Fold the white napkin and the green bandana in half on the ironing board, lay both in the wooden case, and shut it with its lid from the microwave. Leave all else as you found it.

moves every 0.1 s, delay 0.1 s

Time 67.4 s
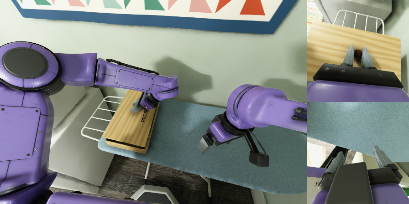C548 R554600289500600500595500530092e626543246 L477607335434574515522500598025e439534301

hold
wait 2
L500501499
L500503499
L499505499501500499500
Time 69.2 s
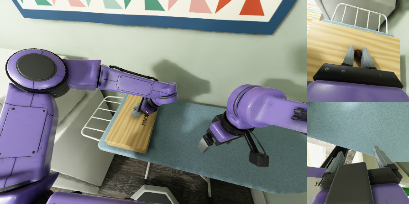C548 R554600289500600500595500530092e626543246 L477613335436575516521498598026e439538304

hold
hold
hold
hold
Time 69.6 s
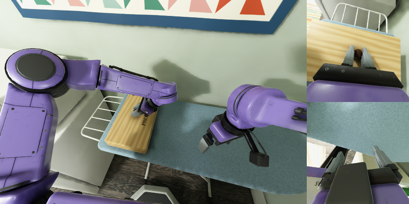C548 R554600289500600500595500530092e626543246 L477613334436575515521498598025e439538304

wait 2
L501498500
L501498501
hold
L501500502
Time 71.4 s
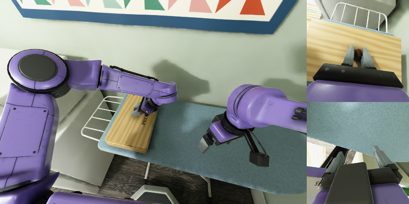C548 R554600289500600500595500530092e626543246 L477613335436575515521498598025e439538304

hold
L500498500
L501498501
L501498502
L501500502
L501502502
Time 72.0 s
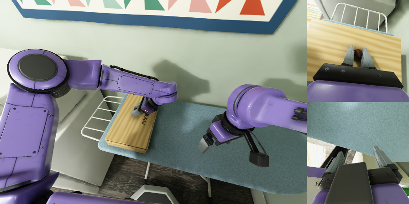C548 R554600289500600500595500530092e626543246 L477613336436575515521499598025e439538304

L501504501
L500505501
L500506500
L500507500
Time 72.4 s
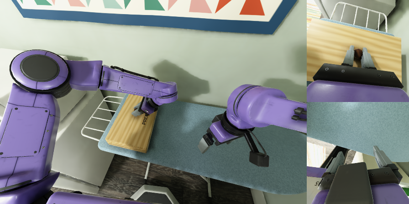C548 R554600289500600500595500530092e626543246 L477614336436575515521498598025e440539305

L500508500
L500500501
hold
hold
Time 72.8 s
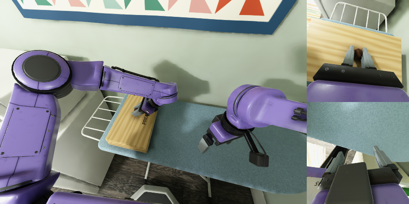C548 R554600289500600500595500530092e626543246 L477614336435575515521498598025e440539305

hold
hold
hold
L500498499500501500510
L500497499500501500524
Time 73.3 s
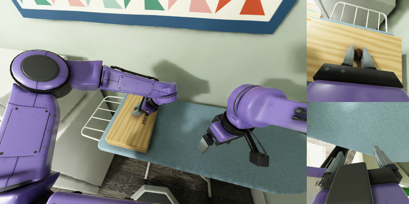C548 R554600289500600500595500530092e626543246 L477614336436575515521498598025e439539304

L501493499
L503489499500500500517
L507476498
L512462497499500499514
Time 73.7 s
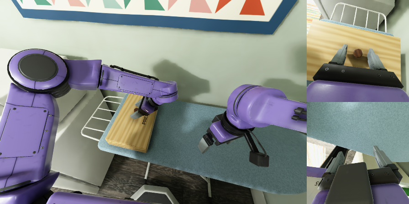C548 R554600289500600500595500530092e626543246 L478612336436575516522498598066e440537303

L518446495499500496500
L524436494497501493510
L527433493497501490500
L528435493496501489504
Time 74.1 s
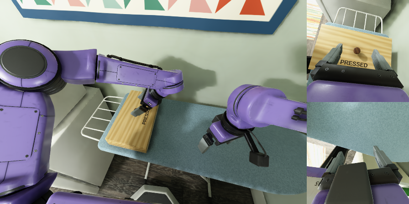C548 R554600289500600500595500530092e626543246 L483597335439578515522499598090e441529298

L523446494497501490500
L518459495497501492500
L511475497
L506487498
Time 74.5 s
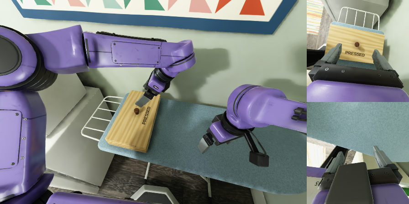C548 R554600289500600500595500530092e625543246 L490580333447584512523500597094e442524293

hold
hold
hold
hold
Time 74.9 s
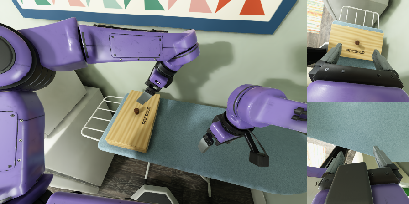C548 R554600289500600500595500530092e626543246 L491578332449585512523500597094e443523293

hold
hold
hold
hold
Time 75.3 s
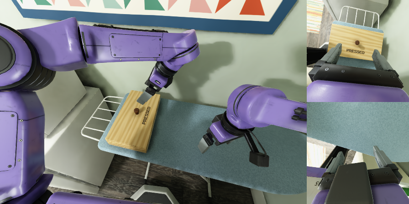C548 R554600289500600500595500530092e626543246 L491578333448585512523500597094e443523293

hold
hold
hold
hold
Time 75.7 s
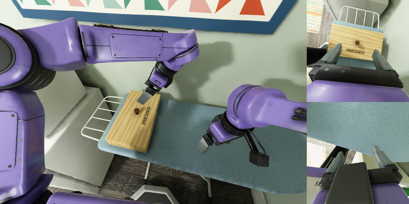C548 R554600289500600500595500530092e626543246 L491578333448585512523500597094e443523293

done
